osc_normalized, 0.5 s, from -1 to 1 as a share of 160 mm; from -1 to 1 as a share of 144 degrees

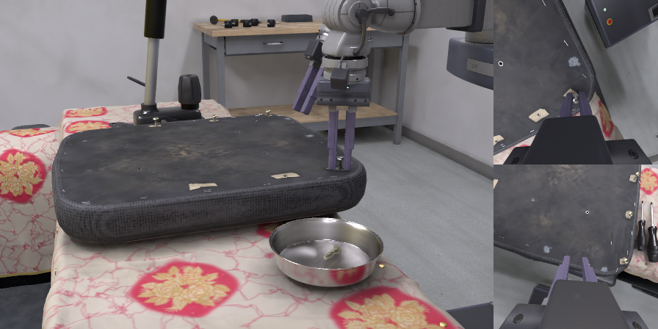R 596 -54 112, 46 10 -88, 21 -98 0, 22. L 638 228 84, 0 0 -100, -91 41 0, 12. Camera 1019 1029 378, -25 -91 -32, -96 27 -1

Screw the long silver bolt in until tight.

[0.000, 0.000, 0.000, 0.000, 0.000, 0.000, 0.44, 0.000, 0.001, 0.001, 0.000, 0.002, -0.294, 0.76]
